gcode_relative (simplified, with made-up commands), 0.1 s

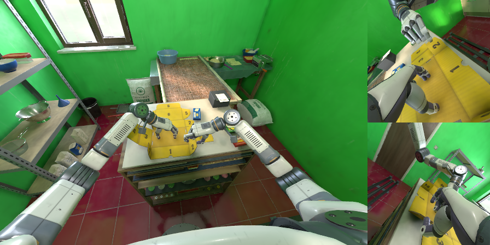R 468 -107 66, 2 40 -92, 2 92 40, 25, tips 17 20 105, 16 77 107, 6 44 74, -10 40 66, -22 39 60. L 556 18 29, 2 -1 -100, 1 100 -1, 73, tips 14 -2 124, 23 -91 125, 6 -89 125, -10 -40 66, -22 -39 59. Base. Head -9 46. Camera 122 -14 574, 69 -10 -71, -15 -99 0

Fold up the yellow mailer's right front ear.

T1 G91 G1 X0.6 Y8.9 Z2.1 A0.0 B0.0 C0.0 S24.2
T2 G91 G1 X0.0 Y0.0 Z0.0 A0.0 B0.0 C0.0 S72.2
